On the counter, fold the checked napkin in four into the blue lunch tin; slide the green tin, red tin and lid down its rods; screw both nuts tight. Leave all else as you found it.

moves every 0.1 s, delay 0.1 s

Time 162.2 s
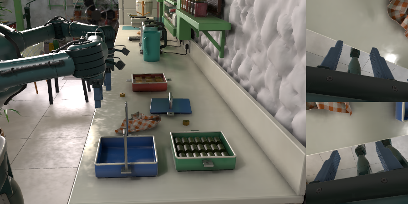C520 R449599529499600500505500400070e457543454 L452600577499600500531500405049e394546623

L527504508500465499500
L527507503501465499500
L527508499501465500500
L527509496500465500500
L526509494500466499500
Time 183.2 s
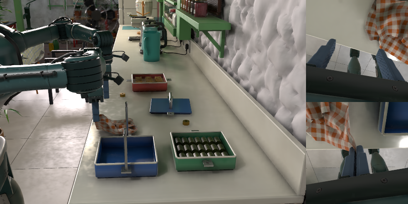C520 R449609513500600501525501403002e457547438 L451603565500600500516500401080e400546619

L500500500500501500500
hold
L500505497500498500460
L500514491500493500460
L499522487500490500460
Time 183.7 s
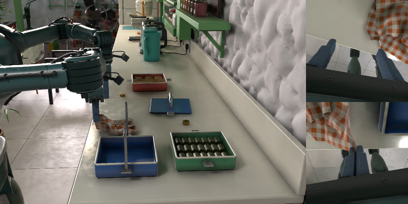C520 R449609513500600500526500403002e457548438 L451603565500600500516500401075e400546619

L499524486500489500466
L499524486500488500500e509508494
L499523486499488500500e509507493
L499519489499491500500
L500509495500496500500
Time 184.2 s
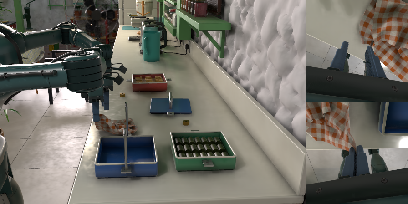C520 R449609513500600500526500403002e457547438 L450615557500600500536500407032e405551616

L500501499
hold
hold
L502511499500496500496
L503521498500492500500
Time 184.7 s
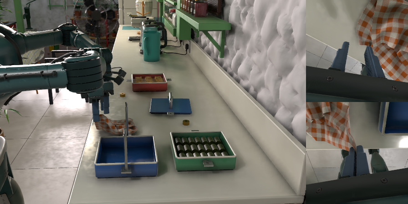C520 R449609513500600500526501403002e457548438 L450618556500600500539500408031e406552615

L503524498500493500500
L502520498500495500500
L501517499
L500513500
L500508501
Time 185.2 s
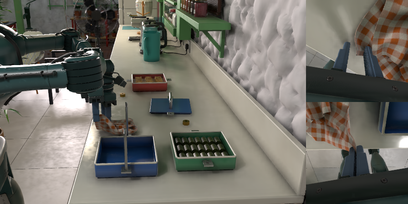C520 R449609513500600500526500403002e457548438 L451629555499600500548500412028e408557613

hold
hold
L500501500500500500472
hold
hold
hold
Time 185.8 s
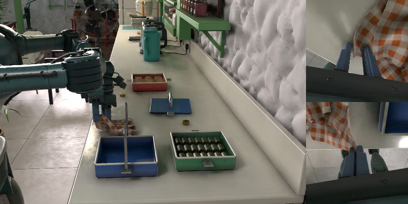C520 R449609513500600500526501403002e457548438 L451630555500600500548500412018e408558613

hold
hold
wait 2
L500500501
L498494502500502500500
L497488504500504500500
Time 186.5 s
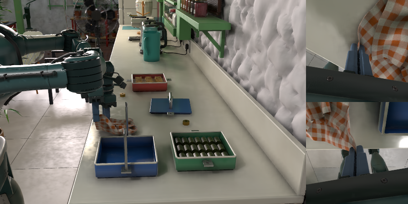C520 R449609513500600500526501403002e457548438 L451630555499600500548500412002e408558613

L497484505500505500500
L496484505500504500500
L496485505500504500500
L497486505500504500500
L498490503500503500500
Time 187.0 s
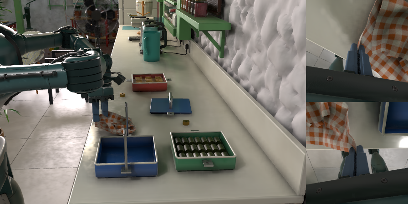C520 R449609513500600501526501403002e457548438 L449622558500600500542500409002e405554616

hold
hold
hold
R501492507500503500500 L500486509500504500500
R501483513500505500500 L501470519500507500500
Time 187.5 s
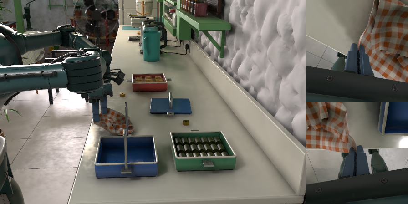C520 R449608513500600500525500403002e457548438 L449620559500600500539500408002e404553617

R501477517500505500500 L500462524500509500500e483480511
R500476516500505500500 L499462523500509501500
R500473515500505500500 L498461521501508500500
R499470515500505500500 L496459519500506500500
R497466514500505500500 L494457518500505500500
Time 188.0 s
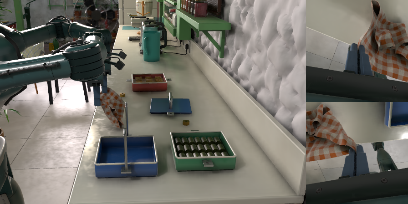C520 R449596521500600500516500401002e457542446 L448600570500600500524500403002e396545622

R495463514500506500500 L492456517500505500500
R495462513500506500500 L491457515501505501500
R494462512500505500500 L491457514501504501500
R492463509500505500500e492477511 L490459511500503500500e489485501
R490463506500505500500 L488461509500502500500e489485501
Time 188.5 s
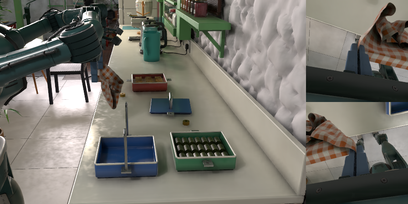C520 R446576528500600500507500400002e454532453 L444577578500600500516500401002e389538625

R487463504500504500500 L486462506e491486500
R487467502500504500500 L486466504e492488500
R492479501 L491479503
hold
R500500500
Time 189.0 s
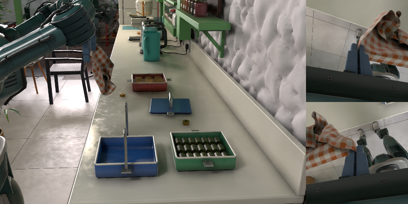C520 R441561530500600501500501400002e450522456 L438561581500600500515500401002e384532625

L501501500
hold
hold
hold
hold
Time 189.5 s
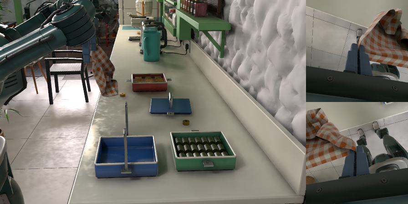C520 R441561530500600501501501400002e450522456 L438561581500600500515500401002e384532625

hold
hold
hold
hold
hold
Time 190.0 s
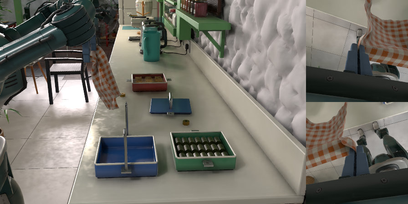C520 R441561530500600501501501400002e450522456 L438561581500600500515500401002e384532625

hold
hold
hold
hold
hold
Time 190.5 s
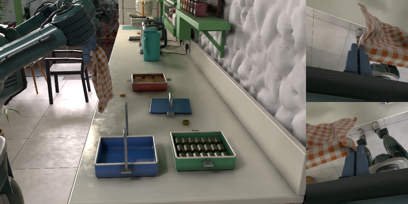C520 R441561530500600501501501400002e450522456 L438561581500600500515500401002e384532625

hold
hold
hold
hold
hold
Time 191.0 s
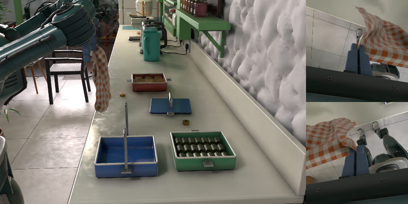C520 R441561530500600501501501400002e450522456 L438561581500600500515500401002e384532625

hold
hold
hold
hold
hold
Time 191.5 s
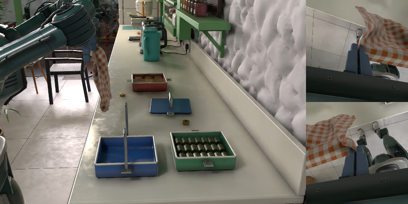C520 R441561530500600501501501400002e450522456 L438561581500600500515500401002e384532625

hold
hold
hold
hold
hold
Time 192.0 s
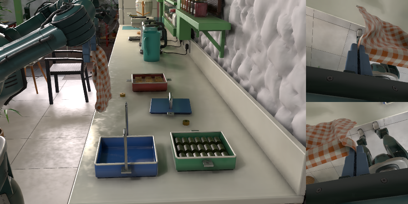C520 R441561530500600501501501400002e450522456 L438561581500600500515500401002e384532625

hold
hold
hold
hold
hold
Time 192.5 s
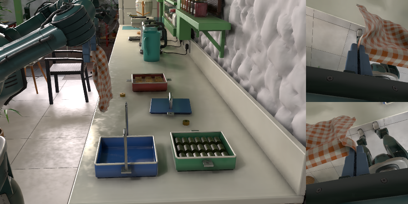C520 R441561530500600501501501400002e450522456 L438561581500600500515500401002e384532625

hold
hold
hold
hold
hold
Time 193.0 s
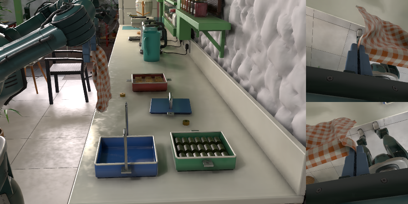C520 R441561530500600501501501400002e450522456 L438561581500600500515500401002e384532625

hold
hold
hold
hold
R500500500500501501500 L500500501500500501500
R499502499500503507500 L499502501498497507500e502494497
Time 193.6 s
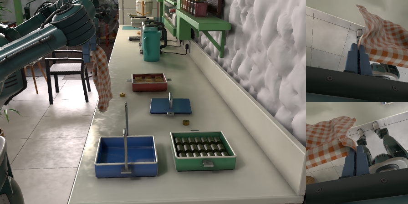C520 R441561530500600501501501400002e450522456 L438561581500600500515500401002e384532625

R498505498501506514500 L497505502497493514500e505488493
R499506498501508518500 L498505502496491517500e506485491
R498506498501508519500 L498505502496491518500e507486491
R497505498501508519500 L497505503496491517500e508486490
R498505498501507517500 L497505503496491516500e510491491
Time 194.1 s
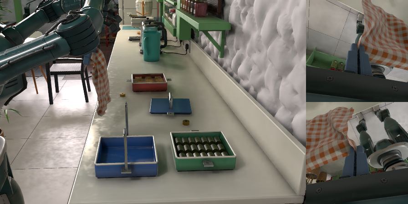C520 R440563529477597504491501400002e453529455 L437563581477597492526499404002e387527622

R499503498500505511500 L498502502498495510500
hold
L499500501501500501500
hold
hold
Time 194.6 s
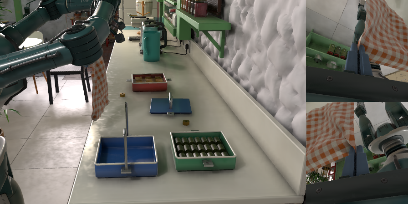C520 R439564529461592507484501401002e455534453 L436564581463592486534500406002e389524619

L500501502
hold
hold
hold
hold
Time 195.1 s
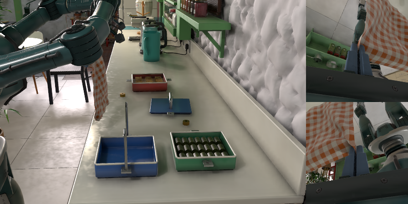C520 R439564529461592507484501401002e455534453 L436565581463592486535500406002e389524619

hold
hold
hold
hold
hold
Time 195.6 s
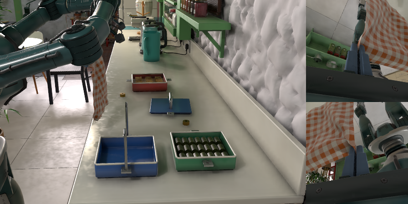C520 R439564529461592507484501401002e455534453 L436565581463592486535500406002e389524619

hold
hold
hold
hold
hold
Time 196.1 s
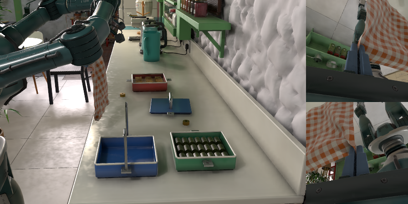C520 R439564529461592507484501401002e455534453 L436565581463592486535500406002e389524619

hold
hold
hold
R501503498 L500502501
R504513499499499500500 L503513501500502500500
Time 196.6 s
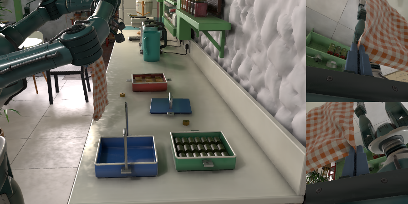C520 R439564529461592507484501401002e455534453 L436565581463592486535500406002e389524619

R509525500 L508524501500504500500
R515530500499499498500 L514529502501504499500
R520529500499499497500 L519528502502502497500
R524526500499499496500 L524526502502501496500
R528526500498500494500 L528526503502501494500e515505492
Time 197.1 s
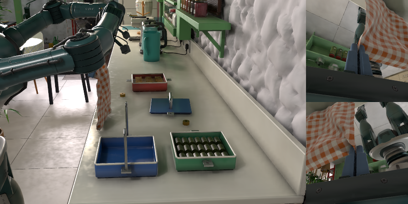C520 R445575530463592506485501401002e456540453 L441575581464592488531500405002e393529619

R531526500498500492500 L530526504503501493500
R532526500498500491500 L531526503503501491500
R533526500498500490500 L533526503504501490500
R534526500498500490500 L534525504504500490500
R535525500498500489500 L534525504504500490500
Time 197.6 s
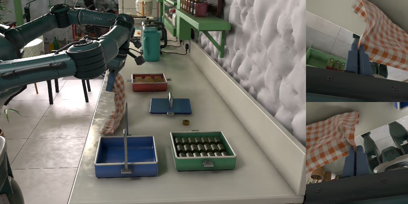C520 R460588531474597504486501401002e456544456 L457589582475597492531499405002e401532615

R535524500497500488500 L534524503504501489500
R535522500497501488500 L534521504504501488500
R535520500498501488500 L533519504504500488500e512505491
R535519499498500487500 L533519504505500488500
R531518499497500488500 L530518503505501489500
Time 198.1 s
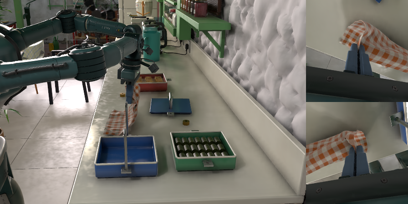C520 R477600532493600502486501401002e456547460 L474600583493600497531499405002e408537610

R511515498 L511515502
R490511497499501499500 L489511502501500499500
R479510497500501502500e502501492 L477509501499500502500
R477510497500500503500 L476510500
R479512497 L478512501500500502500
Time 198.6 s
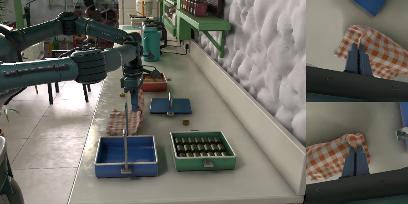C520 R480607532501600501486501401002e456549460 L477607583501600500531499405002e408539611

R481514497 L479513501
R481514496 L480514500
R483513497 L481513500
R489508497 L488508501
hold
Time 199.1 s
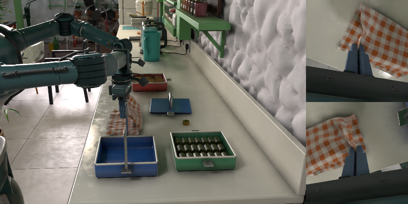C520 R469614531500600501486501401002e457551457 L466614582500600499531500405002e402541617

hold
R501501498
hold
R499502498 L498502502
R493507499 L494507502501502500500
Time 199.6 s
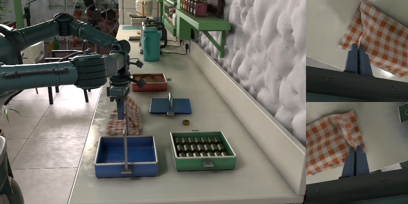C520 R468614531500600501486501401002e457551457 L465615582500600499531499405002e402541617

R486513499 L490513503501504500500
R482516500499500500500 L488515503500506500500
R483516500 L487516503500506500500
R485516500499499500500 L489516503501505500500e495503504
R487515500 L490515503501505500500e496502503
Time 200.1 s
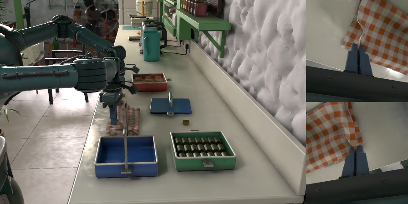C520 R461621532500600501486501401002e457554457 L460621583499600499524499403002e399543619

R488515500 L492513503500505500500
R490513500500500500533 L493513503500505500533
R494509499 L496509502
hold
hold
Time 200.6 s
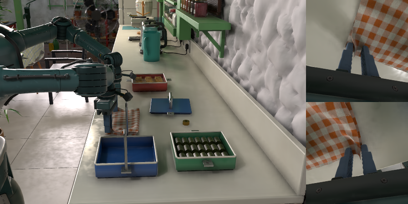C520 R456627532500600501487501401022e457557458 L457627584499600499517500401021e397545621

hold
hold
R500498501 L500497500
R500485501 L500485500
R500471501500499500525 L500471501500500500540
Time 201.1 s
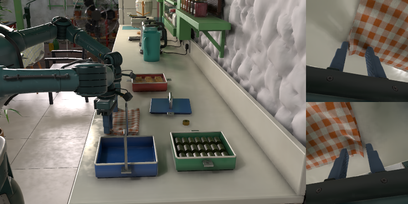C520 R456626532500600500487500401035e457557458 L457626584499600500517500401035e397545621

R501466503 L499465506500501500540
R502470507499499500500 L497466513500502500540
R503477514499498500500 L495469523500504500536
R503482520500497500500 L492471533500506500500
R504485523500497500500 L491473540500508500500e475493511
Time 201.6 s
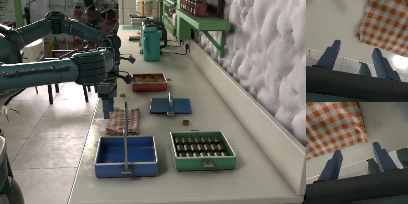C520 R457611536500600500490500400060e456550461 L455609591500600500512500401067e391540624

R505486524500496500500 L491475541500508500500
R506488526500496499500 L492479535500507501500
R507492528500496499500 L493484527501505501500
R508495532500496498500 L496490515
R507498532500495497500 L499496506
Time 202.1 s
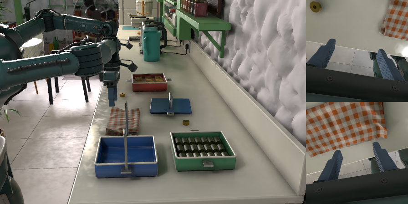C520 R460605550500600500497500400060e452547474 L451598609500600500500500400081e380538629

R504500521 L500500502500500500500
hold
hold
hold
hold
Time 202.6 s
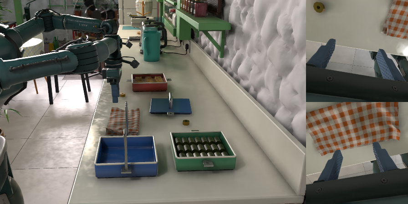C520 R461605557502600500501500400060e448548483 L451598610500600500500500400081e379538629

R504513502500500500504
R508525503500500501500
R510532503
R509531503501499501500
R509530503501499501500
